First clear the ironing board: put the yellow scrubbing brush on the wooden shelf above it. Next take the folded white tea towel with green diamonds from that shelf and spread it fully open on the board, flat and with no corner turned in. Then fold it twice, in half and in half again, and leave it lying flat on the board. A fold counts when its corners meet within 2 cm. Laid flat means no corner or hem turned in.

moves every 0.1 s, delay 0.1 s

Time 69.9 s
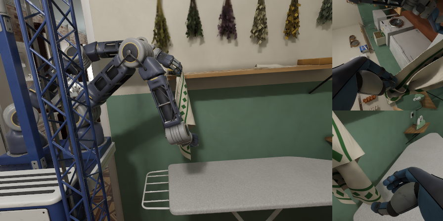C514 R515587449470554579595517525040t513513605i518565606m503566606r489566602e472486417 L512506470572563530461500592000t510461603i518460605m502456607r491462600e389481480

R501516506498490487500 L506503498
R501512505499492490500 L504501498
R500508503499495493500 L502500498
R499503501
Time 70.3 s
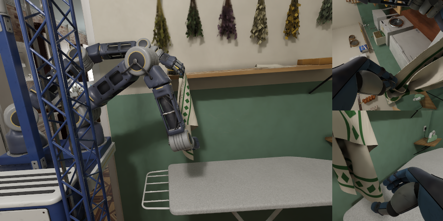C514 R516594452470561573592501538040t513513605i518565606m503566606r489566602e477494415 L515507470572563530461500592000t510461603i518460605m502456607r491462600e392483479

hold
hold
hold
hold
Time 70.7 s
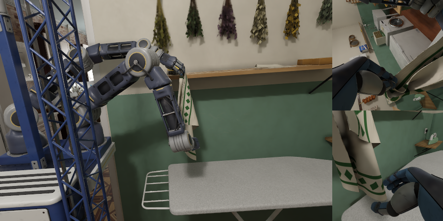C514 R516595452470562573592500538040t513513605i518565606m503566606r489566602e477494415 L515507470572563530461500592000t510461603i518460605m502456607r491462600e392483479

hold
hold
L498498498
hold
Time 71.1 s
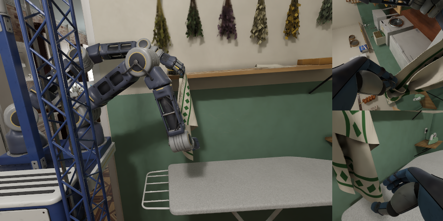C514 R516595452470562573592500538040t513513605i518565606m503566606r489566602e477494415 L515507470572563530461500592000t510461603i518460605m502456607r491462600e392483479

hold
L499499499
hold
hold
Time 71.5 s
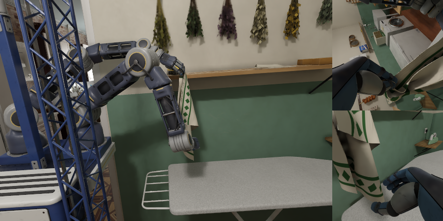C514 R516595452470562573592500538040t513513605i518565606m503566606r489566602e477494415 L515507470572563530461500592000t510461603i518460605m502456607r491462600e392483479

hold
hold
hold
hold
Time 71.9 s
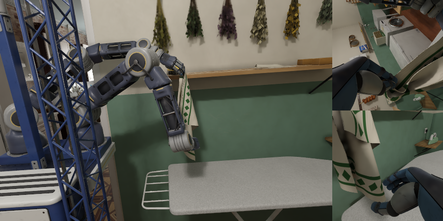C514 R516595452470562573592500538040t513513605i518565606m503566606r489566602e477494415 L515507470572563530461500592000t510461603i518460605m502456607r491462600e392483479

hold
hold
hold
hold
R495500506t500504499i500497499m500498499r500498500
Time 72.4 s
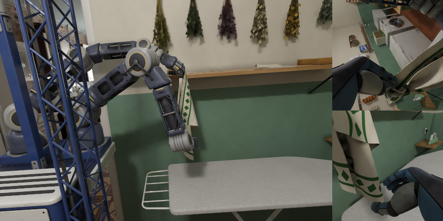C514 R516595452470562573592500538040t513513605i518565606m503566606r489566602e477494415 L515507470572563530461500592000t510461603i518460605m502456607r491462600e392483479

R490500513500502500500t501513498i500493499m500496499
R486500519500503500500t500506500i500497500m500498500r500498500
R485500522501504500500t501513498i500493499m500496500
R486501522501503500500t499494501i500503501m500500501
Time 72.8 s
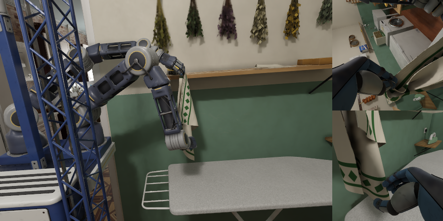C514 R513595457472562573593500536028t513521604i518560605m503563605r490564602e476492417 L515507470572563530461500592000t510461603i518460605m502456607r491462600e392483479

R488501519500502500500i500503500m500501500
R491500518
R493500516
R494500515i500501500
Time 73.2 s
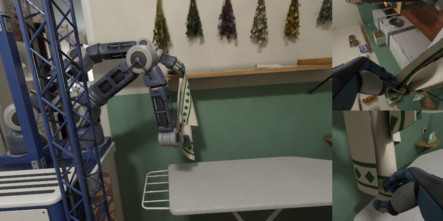C514 R508596466474561575595500533033t512517605i518562605m503563605r490564602e476491420 L515507470572563530461500592000t510461603i518460605m502456607r491462600e392483479

R494500513
R496499507
hold
hold
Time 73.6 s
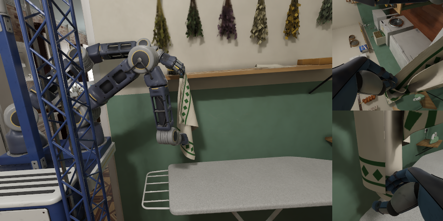C514 R506596472474561575595500533035t512515605i518563605m503563605r490564602e477491423 L515507470572563530461500592000t510461603i518460605m502456607r491462600e392483479

hold
hold
hold
hold
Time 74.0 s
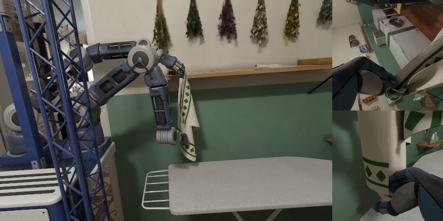C514 R506596472474561575595500533035t512515605i518563605m503563605r490564602e477491423 L515507470572563530461500592000t510461603i518460605m502456607r491462600e392483479

hold
hold
R499499501t500506500i500496500m500495500r500495500
R499499502
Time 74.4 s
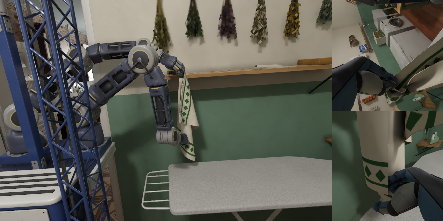C514 R506596472474561575595500533035t512515605i518563605m503563605r490564602e477491423 L515507470572563530461500592000t510461603i518460605m502456607r491462600e392483479

Ri500496500m500495500r500495500
Rt500505500i500496500m500495500r500495500
Rt500505500i500496500m500495500r500495500
Ri500496500m500495500r500495500
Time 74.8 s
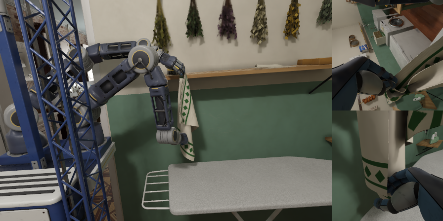C514 R506596472474561575595500533024t512522605i518558605m503557605r490558602e477491424 L515507470572563530461500592000t510461603i518460605m502456607r491462600e392483479

Rt500504500i500496500m500495500r500495500
Rt500505500i500496500m500495500r500495500
Rt500505500i500496500m500495500r500495500
Rt500505500i500496500m500495500r500495500
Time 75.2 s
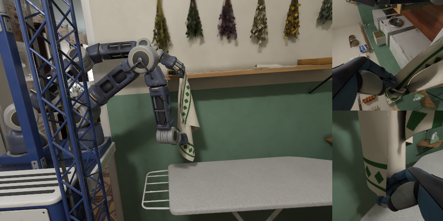C514 R506596472474561575595500533013t512527605i518553605m503551605r490551602e477491424 L515507470572563530461500592000t510461603i518460605m502456607r491462600e392483479

Rt500505500i500496500m500495500r500495500
Rt500505500i500495500m500495500r500495500
Rt500505500i500495500m500495500r500495500
Rt500506500i500495500m500495500r500495500
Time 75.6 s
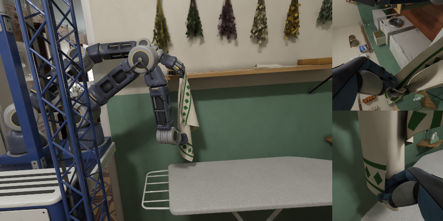C514 R506596472474561575595500533000t512534605i518547605m503544605r489545602e477491424 L515507470572563530461500592000t510461603i518460605m502456607r491462600e392483479

Rt500506500i500495500m500494500r500495500
Rt500507499i500494499r500496500
Rt500504499i500492498
Rt501516495i499492497m501494497
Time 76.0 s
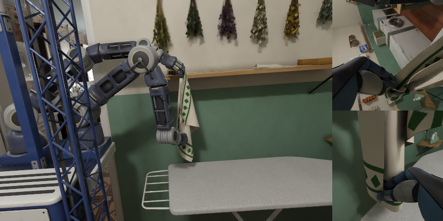C514 R506596472474561575595500533000t513534606i518545606m503541607r489540602e477491424 L515507470572563530461500592000t510461603i518460605m502456607r491462600e392483479

Rt503532486i498484493m502490494
Rt506544475i497477488m502487492
Rt507545472i498474486m503487491
Rm502490493
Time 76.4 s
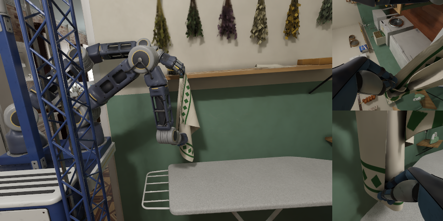C514 R506596472474561575595500533000t513537605i516546606m503537605r489538602e477491424 L515507470572563530461500592000t510461603i518460605m502456607r491462600e392483479

hold
Rt506541473
hold
hold
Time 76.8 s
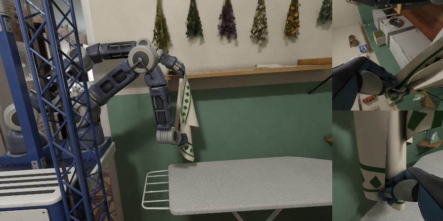C514 R506596472474561575595500533000t514538605i518545606m504536604r489538602e477491424 L515507470572563530461500592000t510461603i518460605m502456607r491462600e392483479

hold
hold
hold
Rm501490494
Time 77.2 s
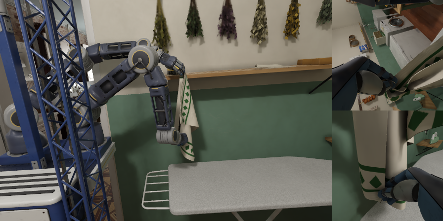C514 R506596472474561575594500533000t514539605i518546606m504536604r489538602e477491424 L515507470572563530461500592000t510461603i518460605m502456607r491462600e392483479

hold
Rm500497498
Rt508535476
hold
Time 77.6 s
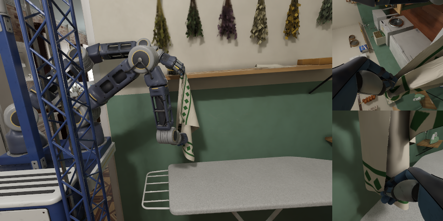C514 R506596472474561575595500533000t511544603i518545606m504531601r489538602e477491424 L515507470572563530461500592000t510461603i518460605m502456607r491462600e392483479

hold
hold
hold
hold
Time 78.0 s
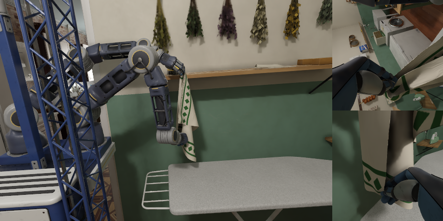C514 R506596472474561575594500533000t511544603i518545606m504531600r489538602e477491424 L515507470572563530461500592000t510461603i518460605m502456607r491462600e392483479

hold
hold
hold
hold
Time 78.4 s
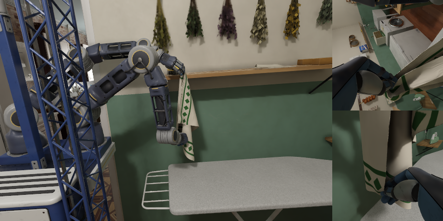C514 R506596472474561575594500533000t511544603i518545606m504531600r489538602e477491424 L515507470572563530461500592000t510461603i518460605m502456607r491462600e392483479

hold
hold
hold
hold
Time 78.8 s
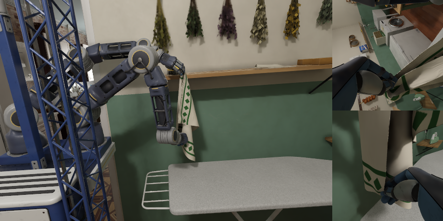C514 R506596472474561575594500533000t511544603i518545606m504531600r489538602e477491424 L515507470572563530461500592000t510461603i518460605m502456607r491462600e392483479

hold
hold
hold
hold
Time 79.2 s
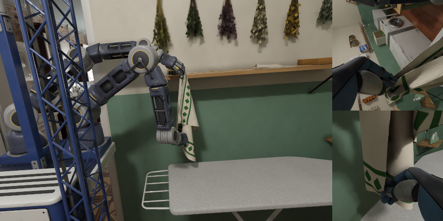C514 R506596472474561575594500533000t511544603i518545606m504531600r489538602e477491424 L515507470572563530461500592000t510461603i518460605m502456607r491462600e392483479

hold
hold
hold
hold
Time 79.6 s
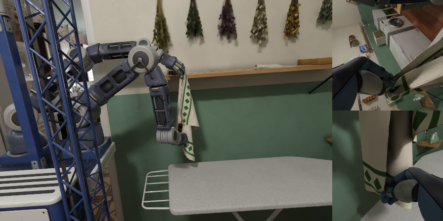C514 R506596472474561575594500533000t511544603i518545606m504531600r489538602e477491424 L515507470572563530461500592000t510461603i518460605m502456607r491462600e392483479

hold
hold
hold
hold
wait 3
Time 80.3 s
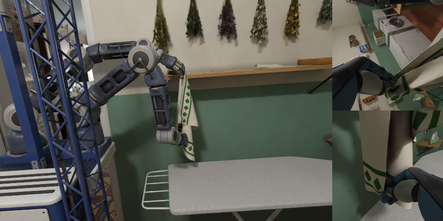C514 R506596472474561575594500533000t511544603i518545606m504531600r489538602e477491424 L515507470572563530461500592000t510461603i518460605m502456607r491462600e392483479

hold
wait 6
R499499498
R501498491500501499500 L498498499499500500500
R505496482499501498500 L497498498498499500500
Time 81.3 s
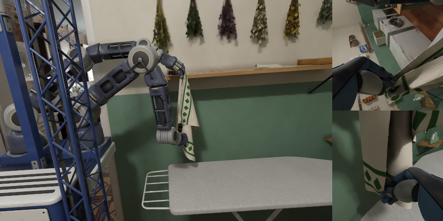C514 R506596472474561575595500533000t511544603i518545606m504531600r489538602e477491424 L515507470572563530461500592000t510461603i518460605m502456607r491462600e392483479

R510493472499500498500 L496498498496499500500
R513491464499500497500e493498482 L496497497494499501500
R515491459499500497500e493498483 L495497498494498501500
R516490459499500497500e498499495 L495497498494498501500
